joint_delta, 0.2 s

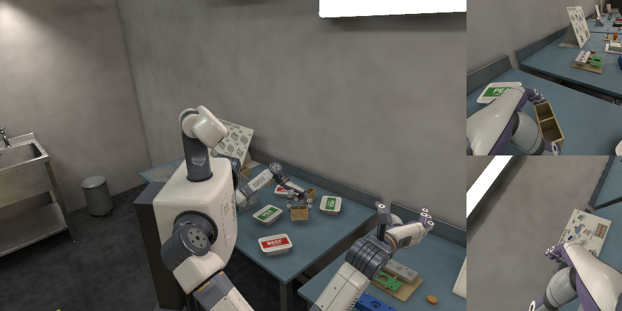R joints 46 25 -23 106 -113 47 -94, 614 -32 484, 3 100 6, 99 -3 -13, 96, tips 15 -12 123, 21 106 124, 4 106 125, -13 107 122, -28 104 102. L joints -16 28 57 94 75 -90 -21, 326 536 95, 9 -54 -84, -99 -16 0, 75, tips 15 -3 125, 23 -93 125, 6 -93 125, -9 -40 57, -21 -40 52. Torso joints 843. Base. Camera 376 -849 1013, -22 89 -41, 97 21 -9

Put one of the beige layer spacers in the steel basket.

R500500500499500500500500 L448494585552528466543485t500483500i499508500m500509499r499499499l500500500 B500500500
